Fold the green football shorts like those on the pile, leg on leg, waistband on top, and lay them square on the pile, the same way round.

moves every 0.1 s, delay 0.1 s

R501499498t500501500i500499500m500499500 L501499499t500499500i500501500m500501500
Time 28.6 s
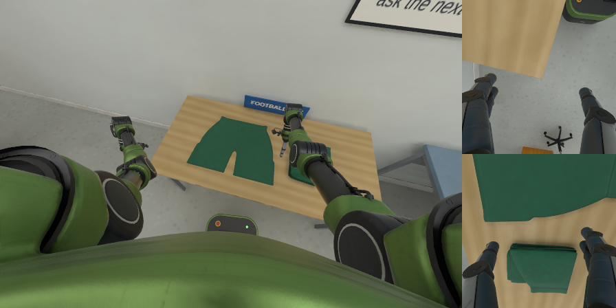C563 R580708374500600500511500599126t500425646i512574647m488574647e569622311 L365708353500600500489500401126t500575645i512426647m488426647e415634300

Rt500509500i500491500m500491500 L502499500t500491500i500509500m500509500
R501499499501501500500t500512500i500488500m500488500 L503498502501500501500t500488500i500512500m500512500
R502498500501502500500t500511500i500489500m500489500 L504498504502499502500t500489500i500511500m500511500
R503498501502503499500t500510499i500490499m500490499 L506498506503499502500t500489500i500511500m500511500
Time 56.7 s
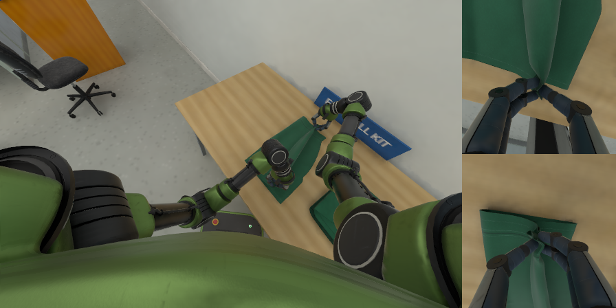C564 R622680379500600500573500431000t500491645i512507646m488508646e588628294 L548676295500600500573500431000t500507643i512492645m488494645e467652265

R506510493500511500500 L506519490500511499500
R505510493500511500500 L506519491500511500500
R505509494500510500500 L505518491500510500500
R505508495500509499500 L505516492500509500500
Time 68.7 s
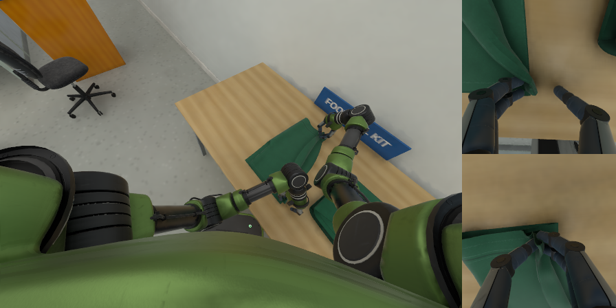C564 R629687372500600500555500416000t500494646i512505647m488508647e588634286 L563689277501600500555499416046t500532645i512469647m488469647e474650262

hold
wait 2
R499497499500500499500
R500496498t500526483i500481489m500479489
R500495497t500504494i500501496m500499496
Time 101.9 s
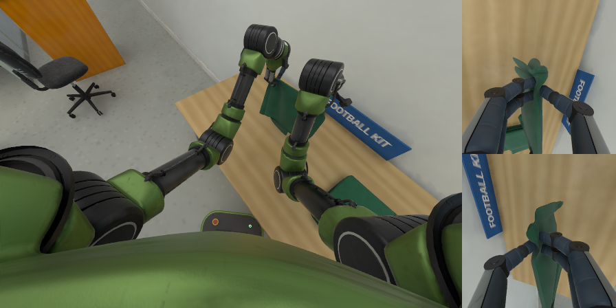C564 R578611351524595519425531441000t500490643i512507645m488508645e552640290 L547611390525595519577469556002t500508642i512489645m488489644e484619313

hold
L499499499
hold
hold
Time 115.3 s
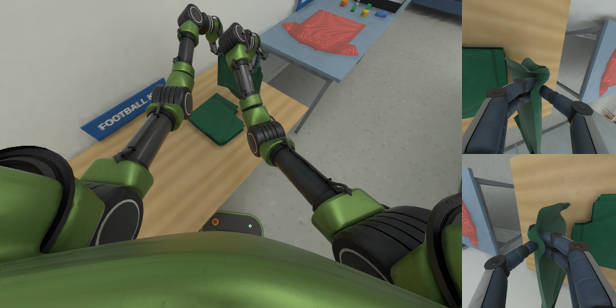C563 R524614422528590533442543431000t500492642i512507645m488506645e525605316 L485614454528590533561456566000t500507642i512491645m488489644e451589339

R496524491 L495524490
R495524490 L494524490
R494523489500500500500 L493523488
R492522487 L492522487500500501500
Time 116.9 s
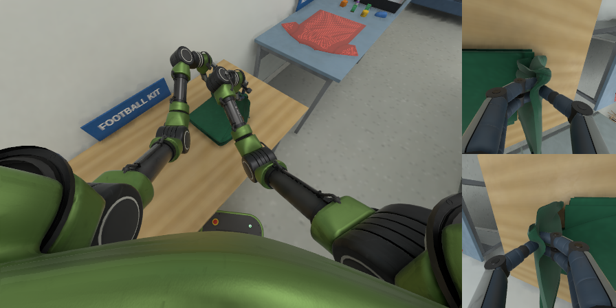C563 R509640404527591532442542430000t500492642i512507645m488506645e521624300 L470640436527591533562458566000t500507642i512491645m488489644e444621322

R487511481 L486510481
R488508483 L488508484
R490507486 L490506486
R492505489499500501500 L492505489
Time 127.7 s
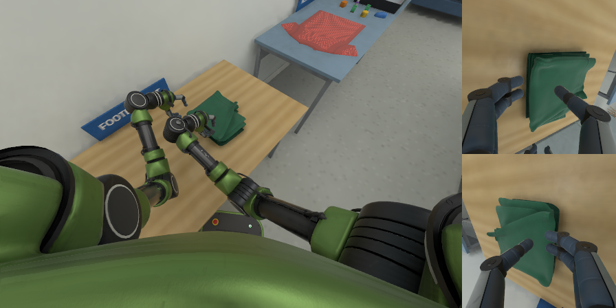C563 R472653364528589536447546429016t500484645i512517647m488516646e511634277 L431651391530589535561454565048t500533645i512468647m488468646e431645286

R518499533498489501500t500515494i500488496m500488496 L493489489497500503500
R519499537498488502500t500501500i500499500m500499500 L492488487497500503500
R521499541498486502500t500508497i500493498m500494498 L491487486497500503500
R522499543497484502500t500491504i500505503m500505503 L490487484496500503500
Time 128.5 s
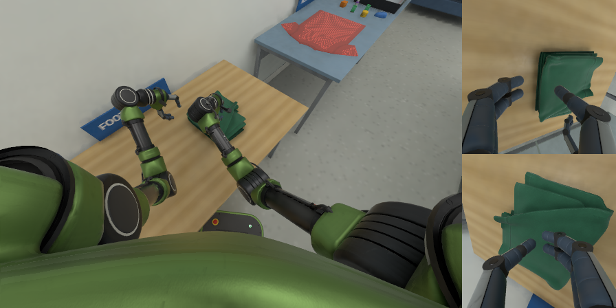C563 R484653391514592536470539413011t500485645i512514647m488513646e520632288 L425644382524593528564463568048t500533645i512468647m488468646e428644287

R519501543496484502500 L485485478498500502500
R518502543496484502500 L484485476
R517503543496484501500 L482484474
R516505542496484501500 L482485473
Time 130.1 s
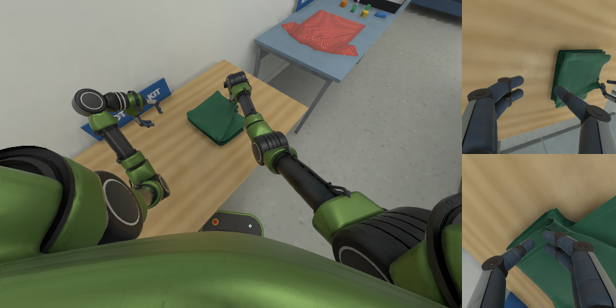C563 R497663426494597525519526405012t500485645i512514647m488514646e530613313 L411633364522594526565466569048t500533645i512468647m488468646e422645283

hold
hold
hold
hold
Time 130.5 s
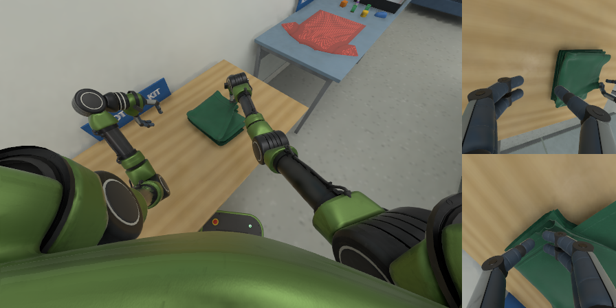C563 R497664427494597525521525406012t500485645i512514647m488514646e530613313 L411633364522594526565466569048t500533645i512468647m488468646e422645283

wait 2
R502500498501501500500
R503502497
R504503496
R504504496500501500500
R504505496500502500500
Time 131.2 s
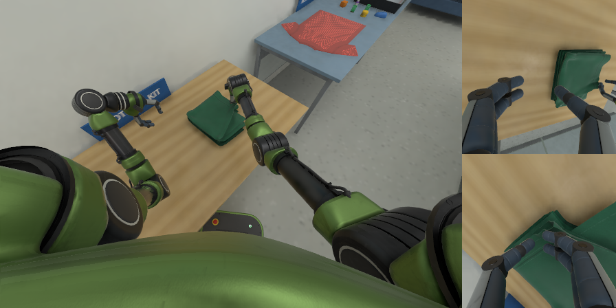C563 R498665426495597526520526406012t500485645i512514647m488514646e531614312 L411633364522594526565466569048t500533645i512468647m488468646e422645283

R504505496
R504506495
R504505496500501500500
R504506496500502500500
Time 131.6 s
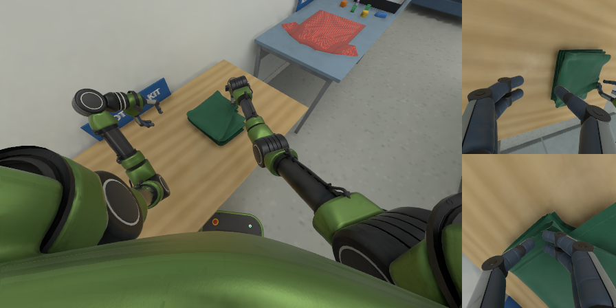C563 R499667425495597525518526405012t500485645i512514647m488514646e531615311 L411633364522594526565466569048t500533645i512468647m488468646e422645283

R504506496
R503507496500502500500
R503506496
R503506497500502500500
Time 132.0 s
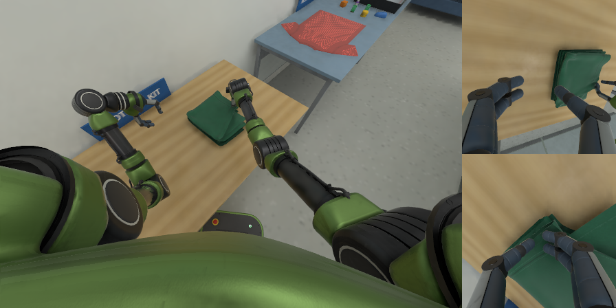C563 R500669424496597525517526405012t500485645i512514647m488514646e531616311 L411633364522594526565466569048t500533645i512468647m488468646e422645284

R503506497
R502506498499502500500
R502506497
R502506498
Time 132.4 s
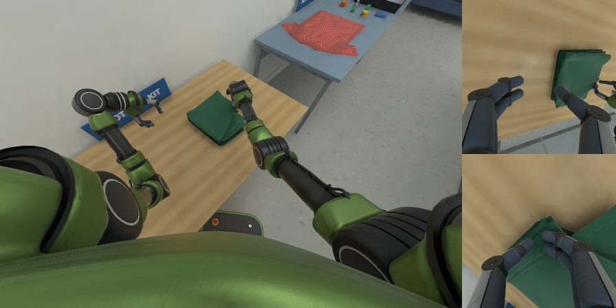C563 R500672424496597525515525404012t500485645i512514647m488514646e531617311 L411633364522594526565466569048t500533645i512468647m488468646e422645284

R502506498500501500500
R501507498
R501507498500501500500
R501507498
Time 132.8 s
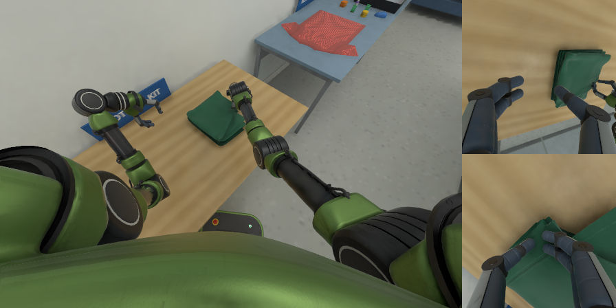C563 R500673424496597525514525404011t500485645i512513647m488513646e531617311 L411633364522594526565466569048t500533645i512468647m488468646e422645284

R501499499i500501500
Rm500502501
hold
R501499499i500502500m500503501
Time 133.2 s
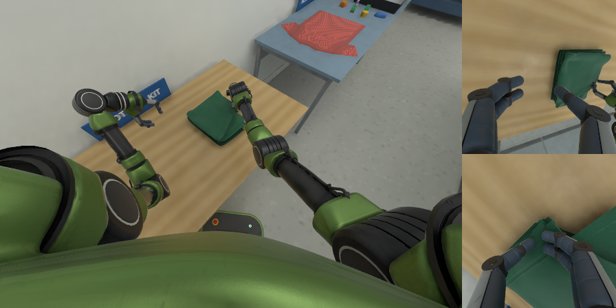C562 R500673424497597524514525404011t500485645i512513646m488513646e531616311 L411633364522594526564466569048t500533645i512468647m488468646e422645284

Ri500502500m500502501
Ri500502501
Rm500502501
hold
Rm500503502
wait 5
Rm500503501
hold
Ri500501501
hold
Rm500503500
hold
hold
R501498498t500494500i500507500m500510501
R501496498t500486500i500518499m500520500
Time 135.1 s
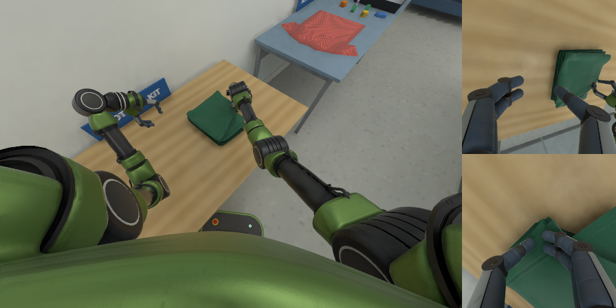C563 R500673424497597525513525404014t500484645i512514647m488515646e531616311 L411633364522594526565466569048t500533645i512468647m488468646e422645284

R501492498t500483500i500525499m500526499
R502488498i500523499m500524499
R502483498499500500500i500513499m500518499
R502479497i500499500
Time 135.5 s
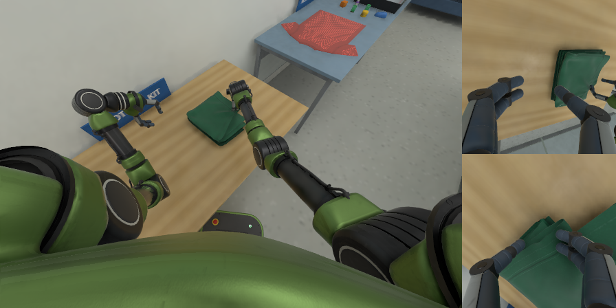C563 R500671424496597524513525404052t500468645i512537646m488538646e531617310 L411633364522594526565466569048t500533645i512468647m488468646e422645284

R502475496i500494501m500499501
R502472494500501500500i500493501m500491501
R504468491500503500500m500489501
R506465487500504500500
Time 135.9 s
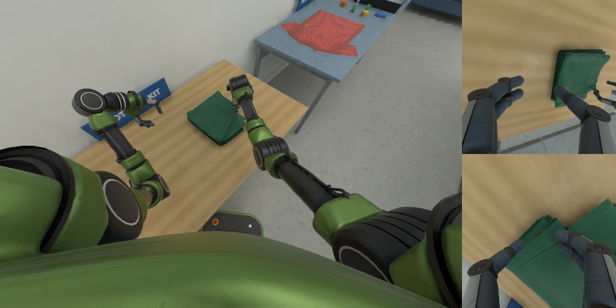C563 R501662422497597524513524404051t500467645i512533647m488536646e531618309 L411633364522594526565466569048t500533645i512468647m488468646e422645283

R508463481500505500500
R511463477500505500500
R512464473500505500500
R513468471499505500500
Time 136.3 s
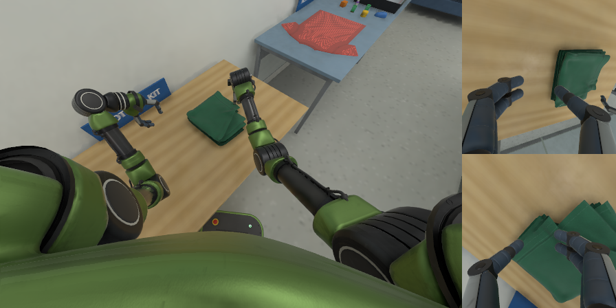C563 R503652417498597524508524403049t500467645i512532647m488533646e532621307 L411633364522594526565466569048t500533645i512468647m488468646e422645283

R514471469499505500500
R515473468498506500500
R516475465498506500500
R517477464498506500500
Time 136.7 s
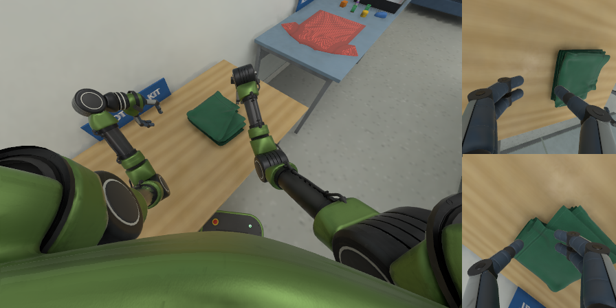C563 R508642406499597523501523403048t500467645i512532647m488533646e533627301 L411633364522594526565466569048t500533645i512468647m488468646e422645284

R517480463498505500500
R517483464498505499500
R516486467498504499500
R515489469499504500500
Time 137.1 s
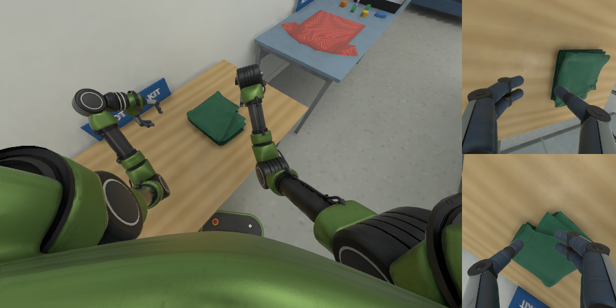C563 R513636397500597522497522403048t500467645i512532647m488533646e535631297 L411633364522594526565466569048t500533645i512468647m488468646e422645284

R513492472499503500500
R512494475499503500500
R510495479
R508496483499502500500
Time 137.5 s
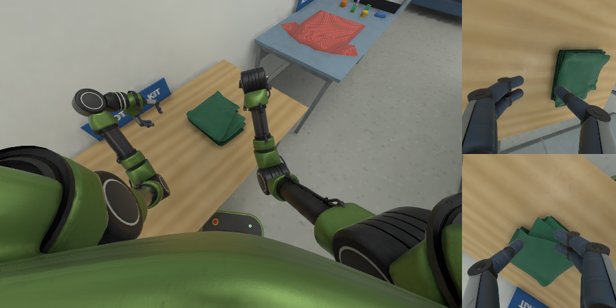C563 R517634388501598521493521403048t500467645i512532647m488533646e536634293 L411633364522594526565466569048t500533645i512468647m488468646e422645284

R507498487
R505498491
R503499494
hold
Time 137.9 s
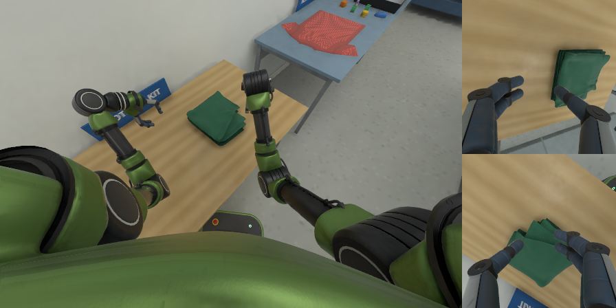C563 R519633384501598521492521403048t500467645i512532647m488533646e537636291 L411633364522594526565466569048t500533645i512468647m488468646e422645284

hold
hold
hold
hold
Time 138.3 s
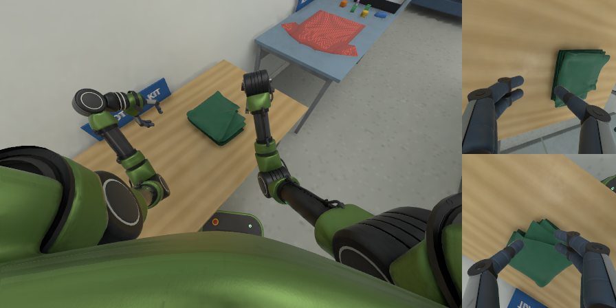C563 R518633384502598521492521402048t500467645i512532647m488533646e537636291 L411633364522594526565466569048t500533645i512468647m488468646e422645284

hold
hold
hold
hold
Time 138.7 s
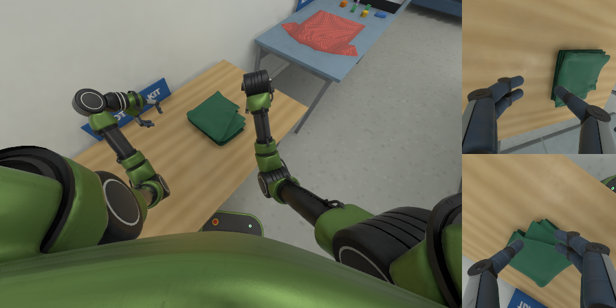C563 R518633384502598521492521402048t500467645i512532647m488533646e537636291 L411633364522594526565466569048t500533645i512468647m488468646e422645284

hold
hold
hold
hold
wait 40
done
